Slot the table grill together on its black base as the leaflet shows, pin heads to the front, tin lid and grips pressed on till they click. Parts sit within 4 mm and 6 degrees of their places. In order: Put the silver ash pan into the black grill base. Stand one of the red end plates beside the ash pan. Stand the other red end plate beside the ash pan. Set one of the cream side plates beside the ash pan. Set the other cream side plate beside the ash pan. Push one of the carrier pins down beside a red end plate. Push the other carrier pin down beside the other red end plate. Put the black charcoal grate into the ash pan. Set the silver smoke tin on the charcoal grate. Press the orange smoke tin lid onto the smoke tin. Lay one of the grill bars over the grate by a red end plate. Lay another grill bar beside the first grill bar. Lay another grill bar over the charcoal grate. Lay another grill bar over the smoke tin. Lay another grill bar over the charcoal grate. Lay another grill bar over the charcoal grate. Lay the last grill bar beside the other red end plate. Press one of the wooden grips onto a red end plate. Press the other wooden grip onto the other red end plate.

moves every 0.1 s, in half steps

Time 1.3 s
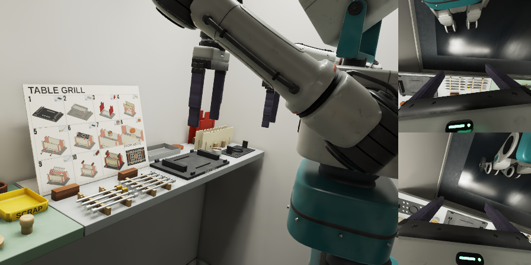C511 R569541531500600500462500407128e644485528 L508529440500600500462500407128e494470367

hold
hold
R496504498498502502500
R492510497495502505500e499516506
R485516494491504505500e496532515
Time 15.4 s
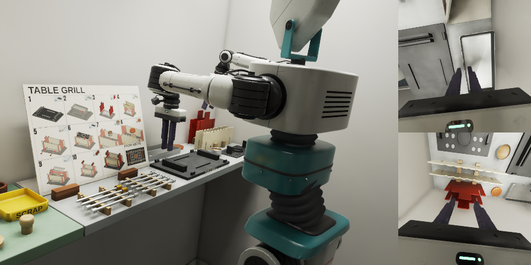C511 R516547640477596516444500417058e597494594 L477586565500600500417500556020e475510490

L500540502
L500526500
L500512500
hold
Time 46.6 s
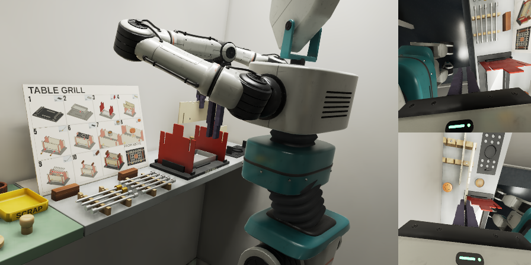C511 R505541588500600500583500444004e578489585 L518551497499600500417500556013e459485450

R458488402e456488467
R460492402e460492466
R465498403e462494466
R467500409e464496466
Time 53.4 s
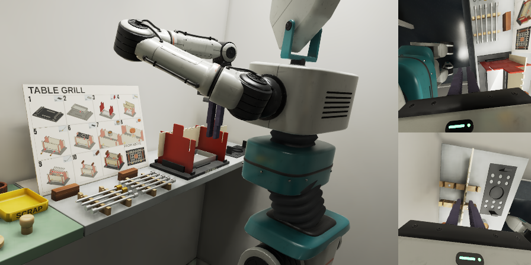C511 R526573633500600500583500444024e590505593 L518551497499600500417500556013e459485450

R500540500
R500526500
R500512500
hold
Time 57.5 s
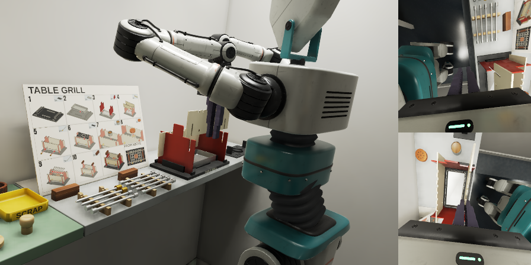C511 R517542540500600501583500444004e578482582 L518551497499600500417500556013e459485450

hold
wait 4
R502504498
R504512498
R504514500
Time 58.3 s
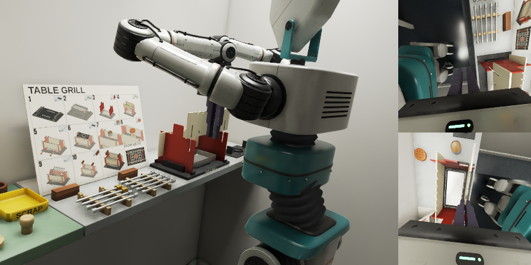C511 R517543540500600501583500444004e578483582 L518551497499600500417500556013e459485450

R502516502
R500528500
R500540500
R500540500
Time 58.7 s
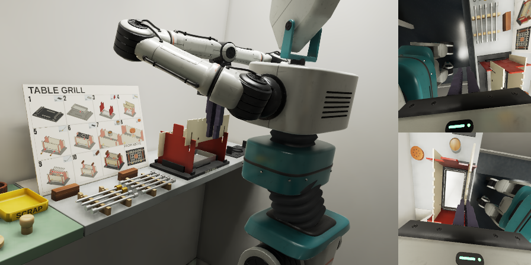C511 R517550540500600501583500444004e578486583 L518551497500600500417500556013e459485450

R502532498e498514504
R502528500e498510502
R500530500e498512502
R500538500e496516502
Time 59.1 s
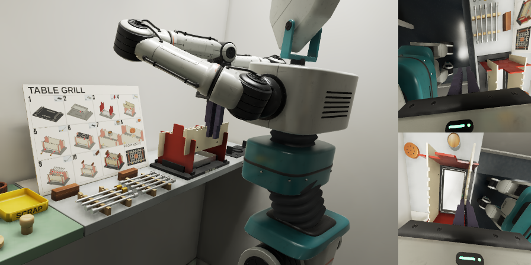C511 R517559540500600501583500444004e577490584 L518551497499600500417500556013e459485450

R502540500e496516502
R502532500
R500518500
R500504500
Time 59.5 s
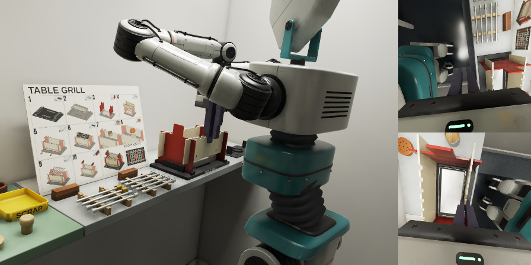C511 R517566540500600500583500444004e577494585 L518551497499600500417500556013e459485450

hold
hold
R498496498 L498500500 B499500499
R492496499 L496500500500498500500 B497500495
R488496501500498500500 L492500501 B495500489
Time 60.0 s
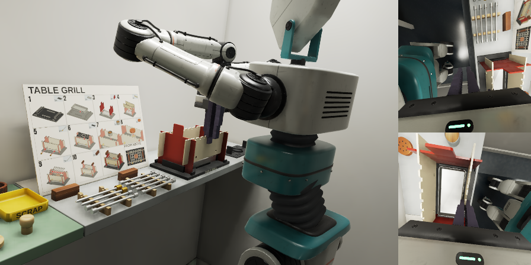C511 R517567540500600500583500444004e577494584 L518551497500600500417500556013e459485450

R487496506 L488500503500498500500 B493500485
R485496506500498500500 L487500506500498500500 B492500483
R487498508502498498500 L486498504500496500500 B492500484
R491500507504500498500 L488498501500496500500 B493500486
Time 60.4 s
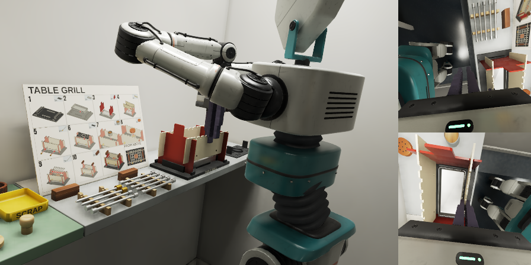C511 R517566541499600499583500444004e582495581 L518551498500600500418500558013e460487451

R495500507504500498500 L492500499500496500500 B495500490
R500502502 L495500495500496500500
R502502500504502496500 L497500492500496500500
R500500498504500498500 L497498492500496500500
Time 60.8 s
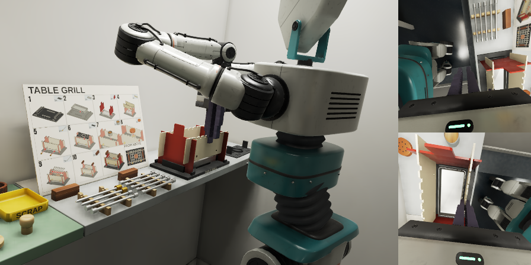C511 R517566540500600500583500444004e583495578 L518551497500600500418500557013e460487450

R500498498 L499498494
R500496498500500500500
L500500500
hold
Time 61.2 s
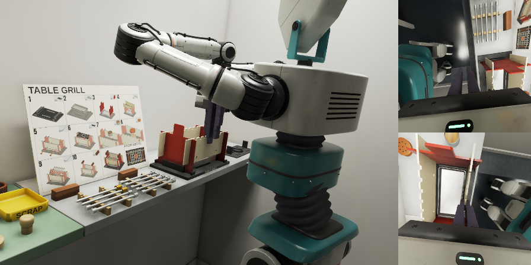C511 R517567540500600500583500444004e582495578 L518551497500600500417500556013e460487449

hold
hold
R500500500500500500515 L487506491
L469512479
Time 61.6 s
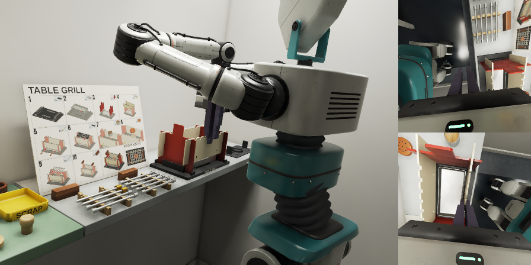C511 R517567540500600500583500444004e582495578 L517551496500600500417500556013e459488448

L444522464
L424530454
L413534448
R502498500 L411536446
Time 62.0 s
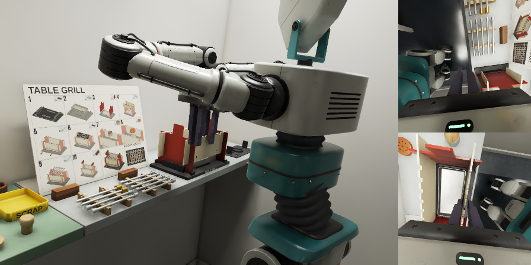C511 R517567540500600500583500444019e582495578 L502557487501600500417501556013e457498427

R502484500 L409536444
R500466500 L409536444
R500456500 L409536446
R505452505500502500500 L409534446
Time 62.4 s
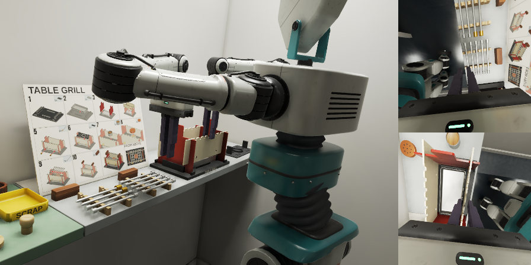C511 R517560540500600500583500444019e582492577 L482566475501600500417501556013e463507402

R513454523500512500500 L409534446
R525456543500524500500 L409534446
R533458559500532500500e549476521 L407536446
R536460566500536498500e555476520 L407536448
